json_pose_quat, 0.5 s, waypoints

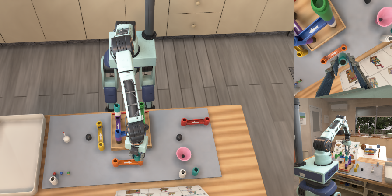R 646 27 139, 2 0 -100, 31 95 1, 32. Base. Camera 1231 16 1541, -55 5 -83, 7 100 1
{"arm": {"position": [0.646, 0.027, 0.139], "rotation": [0.009, 0.156, 0.988, 0.002], "gripper": 0.032}, "base": [0.000, 0.000, 0.000]}

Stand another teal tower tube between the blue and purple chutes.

{"arm": {"position": [0.552, -0.037, 0.196], "rotation": [0.002, 0.157, 0.988, 0.001], "gripper": 0.000}}
